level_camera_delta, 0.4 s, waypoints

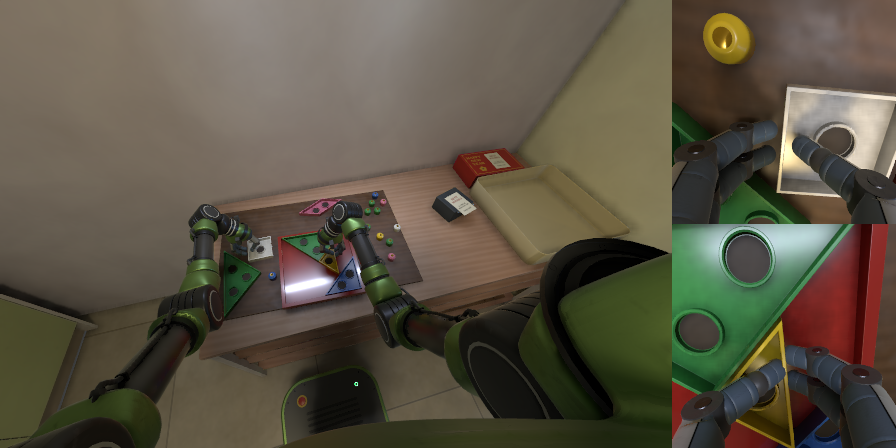R -8 822 473, 11 99 2, 98 -11 19, 0, tips 0 -7 144, 12 7 146, -12 7 146. L -351 835 492, 0 100 0, 97 0 25, 12, tips 0 15 145, 12 -14 146, -12 -13 146. Base. Camera 868, 0 80 60, 100 0 0

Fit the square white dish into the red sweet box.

R500506502500500500500t500522487i500479489m500478488 L500500500500500500499t500500500i500500500m500500500 B500500500
